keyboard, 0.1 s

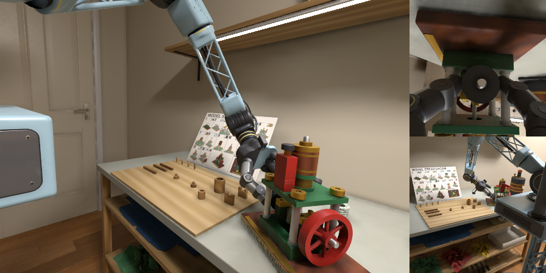R 188 215 482, 24 61 -75, 95 0 30, 39, tips 0 -30 175, 30 126 156, 0 33 183, -30 126 156. Camera 1096, 1 15 99, 100 -5 0

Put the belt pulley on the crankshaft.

> s2 x15
